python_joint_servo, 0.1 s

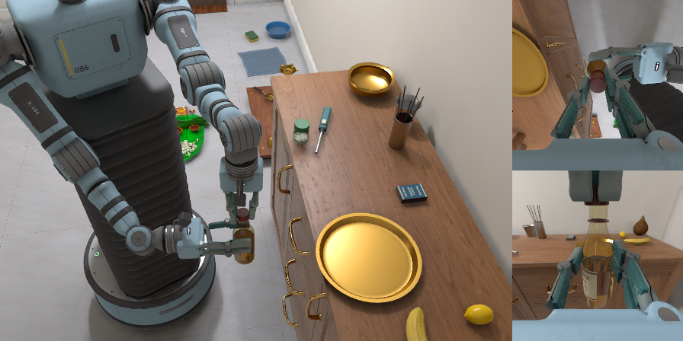R joints 39 -14 29 95 -52 64, 557 120 118, 47 88 0, 88 -47 0, 47. L joints 76 -10 33 -2 -109 155, 558 123 206, 0 0 -100, -55 -83 0, 26. Torso joints 360. Camera 1111 -182 1022, -58 35 -74, 52 85 0
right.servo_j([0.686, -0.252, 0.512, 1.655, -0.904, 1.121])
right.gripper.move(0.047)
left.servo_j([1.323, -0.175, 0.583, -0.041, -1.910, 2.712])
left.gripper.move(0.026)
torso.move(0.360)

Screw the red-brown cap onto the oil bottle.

right.servo_j([0.683, -0.252, 0.518, 1.654, -0.904, 1.124])
right.gripper.move(0.041)
left.servo_j([1.316, -0.178, 0.588, -0.043, -1.909, 2.548])
left.gripper.move(0.018)
